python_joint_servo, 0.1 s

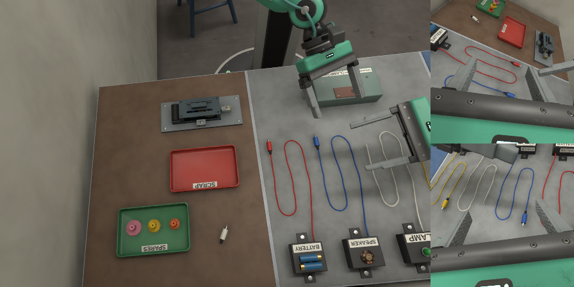R joints 4 7 -66 86 -35 -36 -128, 398 151 120, 66 50 -56, 61 -79 0, 101. L joints -2 17 -2 81 85 -68 100, 506 197 151, 32 -86 -41, -89 -42 19, 77. Torso joints 931. Base. Camera 760 -15 691, -35 -14 -93, -21 98 -7
right.servo_j([0.066, 0.128, -1.156, 1.505, -0.618, -0.622, -2.230])
right.gripper.move(0.101)
left.servo_j([-0.030, 0.291, -0.037, 1.413, 1.488, -1.178, 1.738])
left.gripper.move(0.077)
torso.move(0.931)
base.move(0.000, 0.000, 0.000)

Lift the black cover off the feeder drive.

right.servo_j([0.066, 0.130, -1.155, 1.508, -0.614, -0.622, -2.230])
left.servo_j([-0.030, 0.291, -0.037, 1.413, 1.489, -1.179, 1.737])
left.gripper.move(0.074)
